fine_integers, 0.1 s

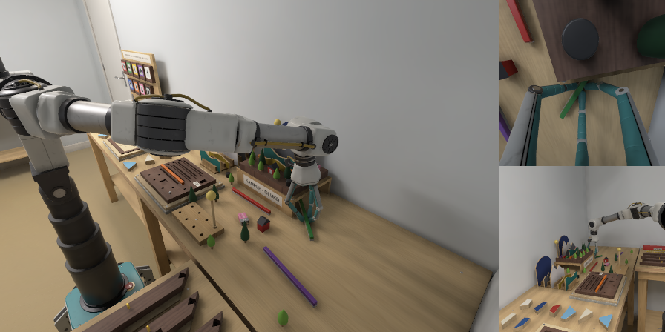R 574 -634 15, 9 -8 -99, 76 -64 12, 12, tips 0 -17 200, 11 6 200, -7 5 200. Base. Camera 31 -996 554, 56 67 -48, 76 -65 -2
57383,-63362,1541,27418,12830,745,1234,0,-1663,19952,1081,640,20006,-703,483,19970,0,0,0

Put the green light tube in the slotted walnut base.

57388,-63357,1539,27418,12831,743,0,0,-560,19601,-279,-171,19449,337,-208,19471,1,-13,0
